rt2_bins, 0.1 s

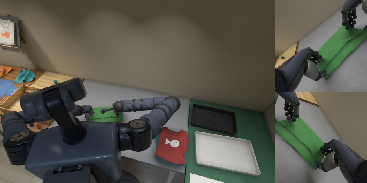R 449 -107 68, -3 -1 -100, 98 20 -3, 32, tips 15 23 124, 21 70 126, 4 70 125, -13 71 122, -28 73 109. L 453 88 67, -3 1 -100, -97 25 3, 32, tips 15 -23 124, 21 -70 125, 4 -70 125, -13 -70 121, -27 -72 109. Base. Camera -252 -196 1020, 69 -7 -72, -11 -99 -2

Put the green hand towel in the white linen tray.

0 134 129 128 129 130 126 169 128 128 128 128 129 128 128 128 128 128 129 128 128 128 128 135 127 128 128 128 124 167 128 129 128 128 127 128 128 128 128 128 126 128 128 127 128 128 128 128
